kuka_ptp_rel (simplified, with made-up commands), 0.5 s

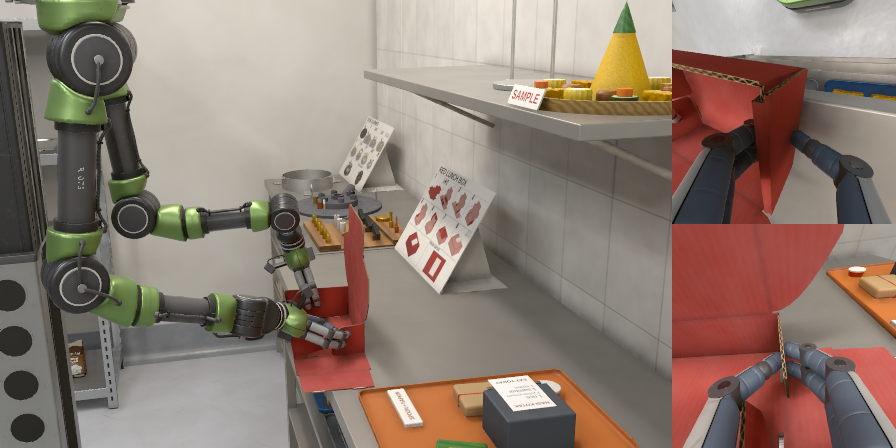R joints -17 -16 88 83 -21 17, 525 -91 907, 90 -6 -43, -7 -100 -1, 0, tips 0 -8 145, 12 6 146, -12 7 146. L joints -9 -1 95 -18 -83 -80, 506 136 901, 20 -41 -89, 13 91 -39, 10, tips 0 14 142, 12 -13 145, -12 -13 145. Torso joints 773. Base. Camera 195 -1541 1571, 21 94 -27, 97 -23 -3

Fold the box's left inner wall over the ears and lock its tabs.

L: PTP_REL {A1 0.85, A2 0.22, A3 -0.29, A4 1.13, A5 0.18, A6 -0.89}
L: GRIP(0.0)
L: SET_thumb({thumb_x 0.0, thumb_y -1.2, thumb_z -0.8})
L: SET_index({index_x 0.0, index_y 1.4, index_z -0.2})
L: SET_middle({middle_x 0.0, middle_y 2.8, middle_z -1.1})
